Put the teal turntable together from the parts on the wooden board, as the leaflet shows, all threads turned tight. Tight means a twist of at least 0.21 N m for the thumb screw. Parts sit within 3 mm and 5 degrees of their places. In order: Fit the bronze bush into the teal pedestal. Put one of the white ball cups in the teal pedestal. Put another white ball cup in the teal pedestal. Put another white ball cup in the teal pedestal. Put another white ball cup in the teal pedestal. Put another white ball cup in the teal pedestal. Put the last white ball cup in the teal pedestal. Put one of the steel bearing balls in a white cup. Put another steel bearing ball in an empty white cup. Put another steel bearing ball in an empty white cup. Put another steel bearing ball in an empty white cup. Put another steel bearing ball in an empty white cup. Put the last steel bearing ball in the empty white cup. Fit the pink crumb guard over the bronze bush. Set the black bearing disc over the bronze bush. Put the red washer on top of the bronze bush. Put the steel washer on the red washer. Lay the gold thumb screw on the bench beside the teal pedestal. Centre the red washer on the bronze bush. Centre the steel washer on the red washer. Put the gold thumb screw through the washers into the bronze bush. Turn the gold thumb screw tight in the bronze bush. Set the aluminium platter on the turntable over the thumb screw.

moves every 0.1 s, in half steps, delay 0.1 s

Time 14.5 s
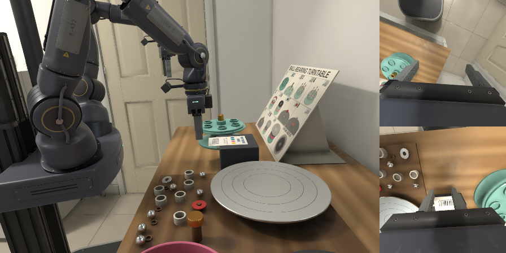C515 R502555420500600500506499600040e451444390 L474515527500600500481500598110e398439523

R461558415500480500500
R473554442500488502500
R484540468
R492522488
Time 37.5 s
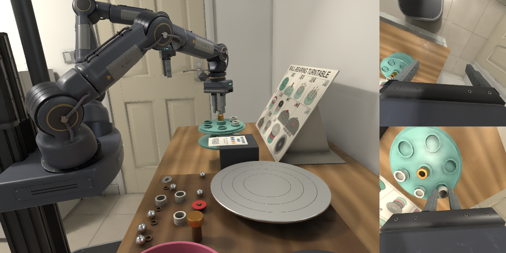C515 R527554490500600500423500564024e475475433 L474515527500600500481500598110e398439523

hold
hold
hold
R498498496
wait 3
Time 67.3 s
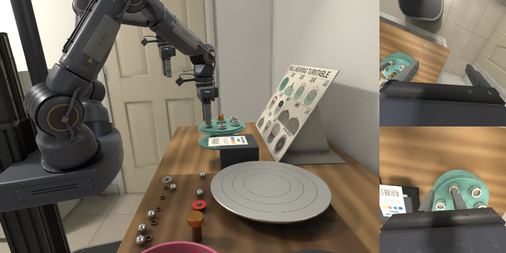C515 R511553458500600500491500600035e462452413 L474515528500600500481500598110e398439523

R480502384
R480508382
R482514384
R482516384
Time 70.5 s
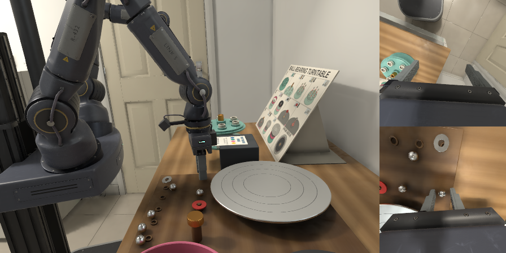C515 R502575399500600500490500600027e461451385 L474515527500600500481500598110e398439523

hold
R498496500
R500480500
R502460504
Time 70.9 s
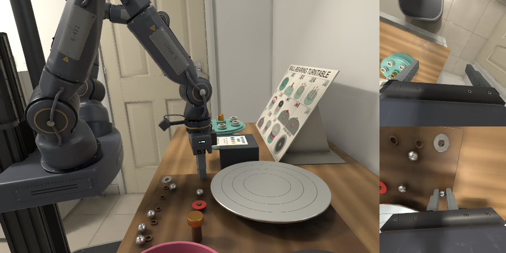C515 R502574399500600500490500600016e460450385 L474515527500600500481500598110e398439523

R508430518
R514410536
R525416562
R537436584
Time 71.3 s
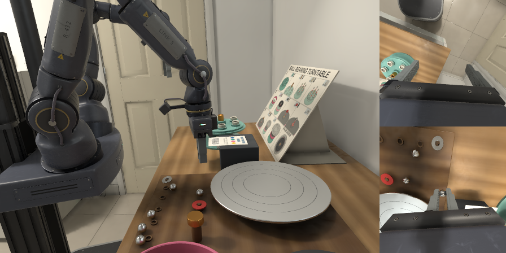C515 R504560404501600500491500600016e452445385 L474515527500600500481500598110e398439523

R545460601
R549470609
R549478607
R551476609
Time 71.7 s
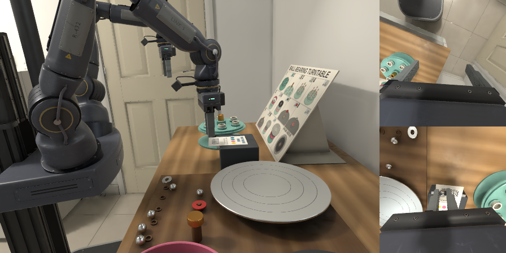C515 R512552422500600500490500600016e456447393 L475515527500600500481500598110e398439523

R547478607
R547478607
R549478607
R549480607
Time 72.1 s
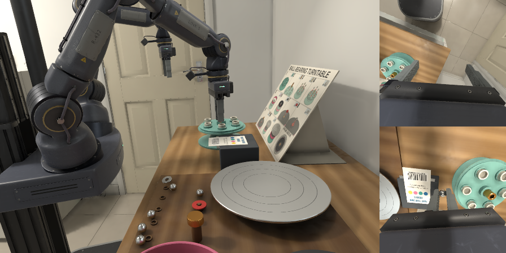C515 R522548444500600499490501600016e464453406 L474515527500600500481500598110e398439523

R549488609
R549498607
R549512605
R545526597
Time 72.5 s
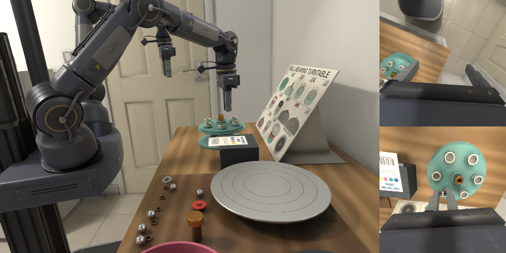C515 R532546467500600499491501600016e472464422 L474515527500600500481500598110e398439523

R529534564
R516534532
R506522508
hold
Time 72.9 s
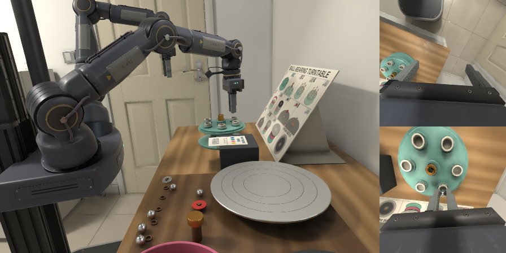C515 R539553481500600499490501600016e478480434 L474515528500600500481500598110e398439523

hold
hold
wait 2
R498496496
hold
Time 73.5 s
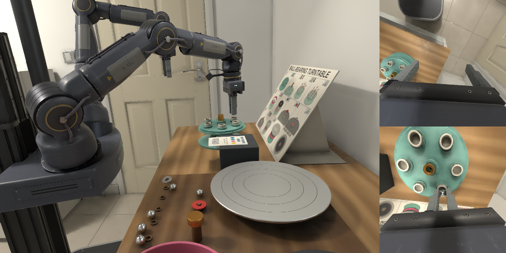C515 R539553481500600500490500600016e478480434 L474515528500600500481500598110e398439523

hold
hold
R500506496
R500514496
R500518496
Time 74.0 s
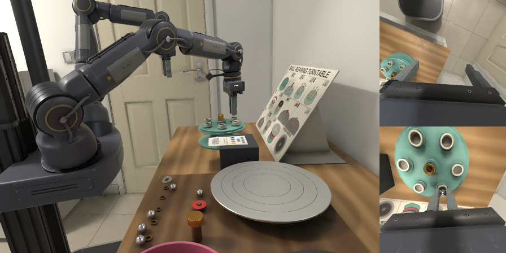C515 R539554481500600500490500600016e478480434 L474515528500600500481500598110e398439523

R498514496500500500514
R498508496
hold
hold
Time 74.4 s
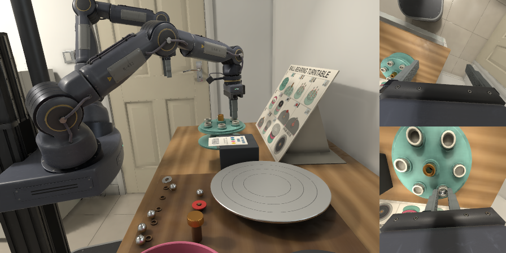C515 R539557481500600500490500600028e479481434 L474515527500600500481500598110e398439523

R498496498
R498482498
R496468494502500500503
R482458472
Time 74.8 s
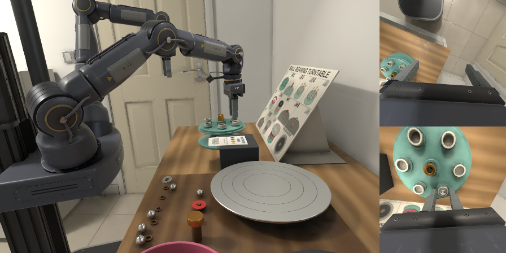C515 R539555481500600500491500600033e478480434 L474515528500600500481500598110e398439523

R465456446
R451464419
R445478409
R441492401
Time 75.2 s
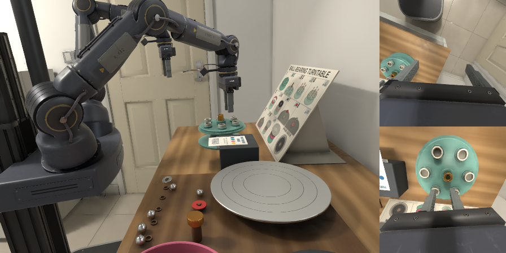C515 R532548469500600501490499600033e474467425 L474515527500600500481500598110e398439523

R439498401
R439506403
R439512401
R441516403
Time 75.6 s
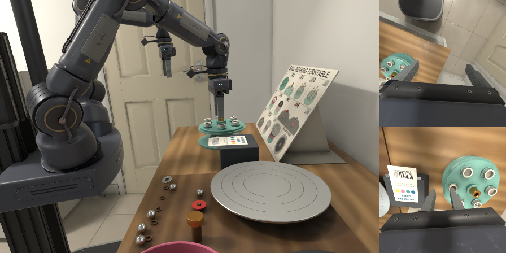C515 R521548449501600501490499600033e465454410 L474515527500600500481500598110e398439523

R439516403
R439516403
R441516405
R441518405
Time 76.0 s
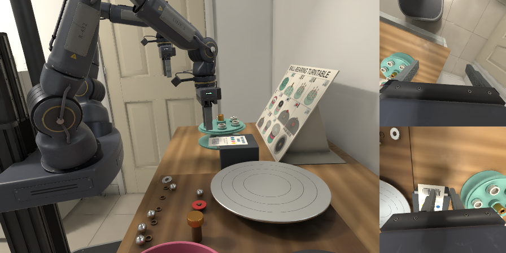C515 R509551429500600501490499600033e456447397 L474515527500600500481500598110e398439523

R443518407
R443522405
R443526405
R443532407
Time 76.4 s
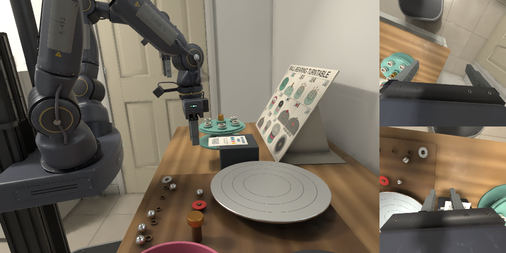C515 R496557408500600501490499600033e446443383 L474515527500600500481500598110e398439523

R443536409
R445540411
R449540421
R463536444
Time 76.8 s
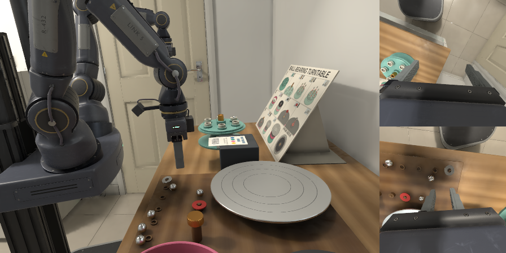C515 R486564392500600501490499600033e442442378 L474515527500600500481500598110e398439523

R478528466
R492514486
hold
R498500500
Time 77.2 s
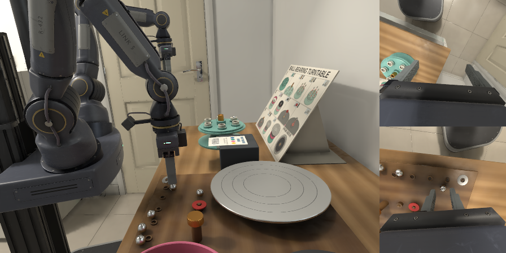C515 R483569385500600501490499600033e443443375 L474515527500600500481500598110e398439523

hold
R498502500
R498510500
R498522500
R496528502498502500500
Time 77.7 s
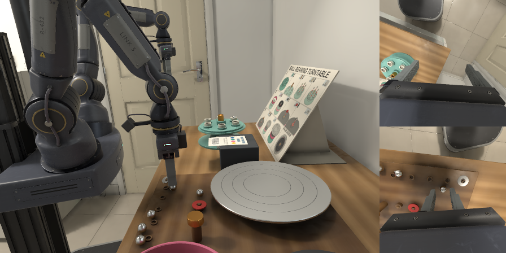C515 R482571386500600501490499600033e445444376 L474515527500600500481500598110e398439523

R496526502
R498516502500500500500
hold
hold
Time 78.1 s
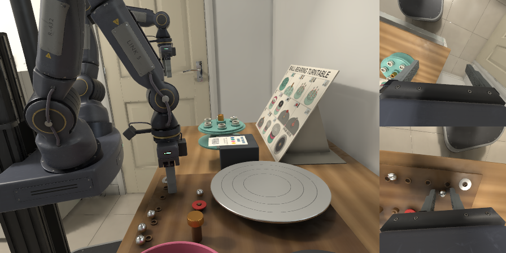C515 R482575386500600500491500600033e449445377 L474515527500600500481500598110e398439523

R498498500500500500467
hold
hold
hold
hold
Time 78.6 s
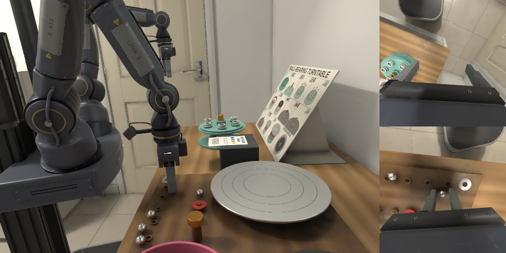C515 R482575386500600500491500600021e450446377 L474515527500600500481500598110e398439523

hold
R498496502
R502482506
R508466514
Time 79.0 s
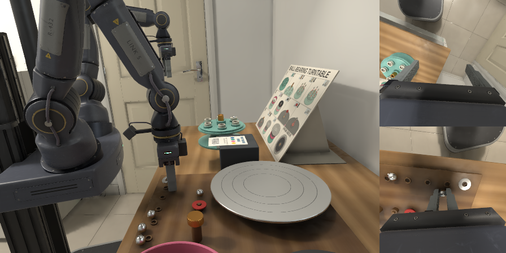C515 R482574386499600500491500600016e448445377 L474515527500600500481500598110e398439523

R526448536
R541438559
R555434579
R557442585
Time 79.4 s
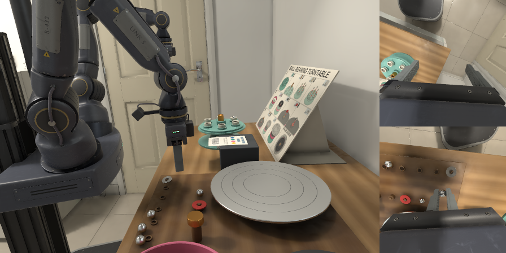C515 R489564395500600500491500600016e444443378 L474515527500600500481500598110e398439523

R563446591
R563454591
R565464593
R567472597
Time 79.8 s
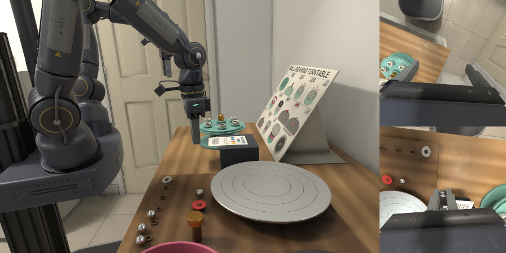C515 R503553416499600500491500600016e450444388 L474515527500600500481500598110e398439523

R567480595
R567482597
R567486597
R567490597
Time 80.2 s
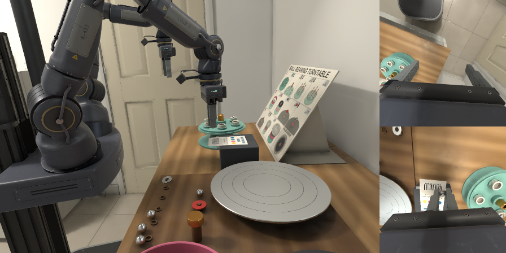C515 R515549433499600500491500600016e458448397 L474515527500600500481500598110e398439523

R567498597
R567504597
R567510595
R565514591
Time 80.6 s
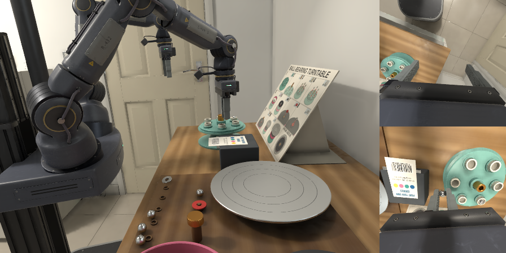C515 R531550456499600500491500600016e471461416 L474515527500600500481500598110e398439523

R547518565
R527518538
R512510514
hold
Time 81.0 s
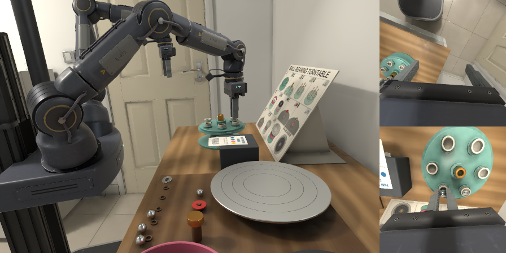C515 R538553466499600500491500600016e477471424 L474515527500600500481500598110e398439523

hold
hold
R500512498
R500522496500500498513
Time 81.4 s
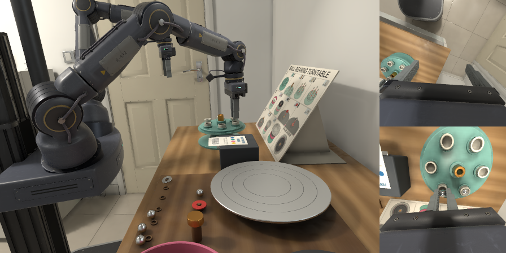C515 R538553466500600500491500600016e477471424 L474515527500600500481500598110e398439523

R498520496
hold
hold
hold
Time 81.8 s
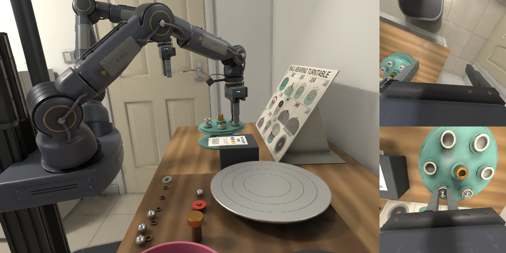C515 R538557466500600500491500600024e477471424 L474515527500600500481500598110e398439523

hold
R498496498
R496484492
R490470480500500500504
R477466448
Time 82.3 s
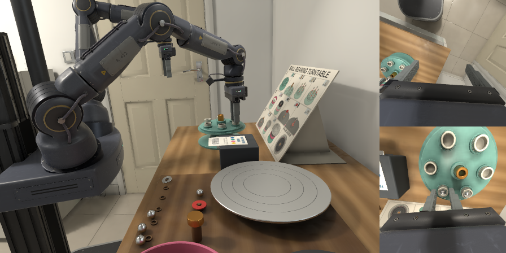C515 R538556466500600500491500600029e477471423 L474515527500600500481500598110e398439523

R463472418
R453482397
R451490395
R451498391
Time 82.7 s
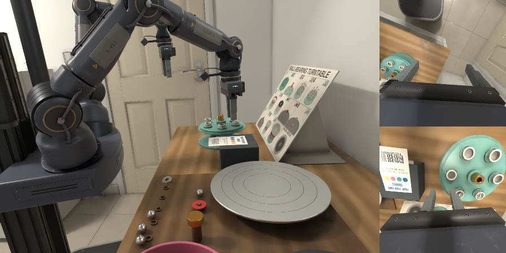C515 R531550449501600500491500600033e469457409 L474515527500600500481500598110e398439523

R451502391
R449508389
R451508393
R451510393
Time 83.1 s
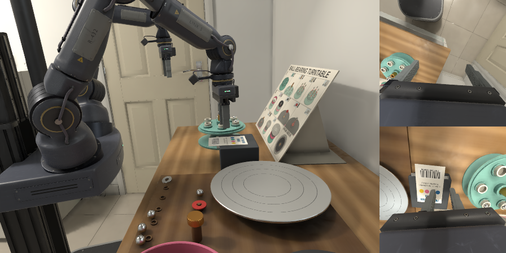C515 R522551429501600500491500600033e463451398 L474515527500600500481500598110e398439523

R451512393
R451514393
R453514395
R451520393
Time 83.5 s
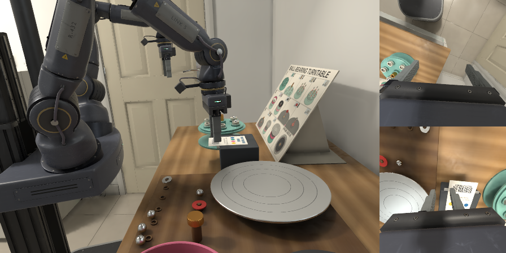C515 R513554407501600500491500600033e454446386 L474515527500600500481500598110e398439523

R451528393
R453536399
R459540409
R469536434
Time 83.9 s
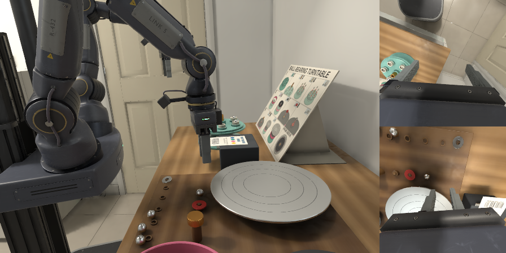C515 R503559386500600500491500600033e448445377 L474515527500600500481500598110e398439523

R481528462
R490516484
R496506494
hold
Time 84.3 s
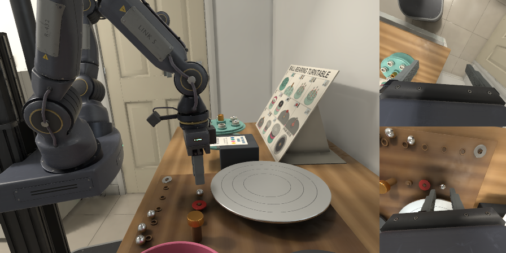C515 R499565376500600500491500600033e449446374 L474515527500600500481500598110e398439523

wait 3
R500500502
R500500504
hold
hold
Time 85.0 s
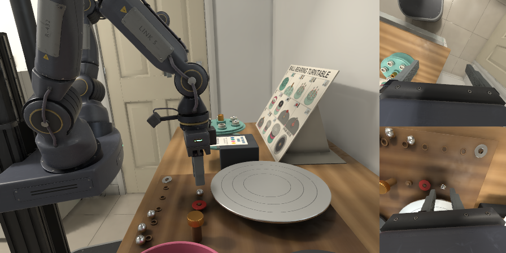C515 R499566377500600500491500600033e449446374 L474515527500600500481500598110e398439523

hold
R496516500
R496534500
R496546498
R498540498
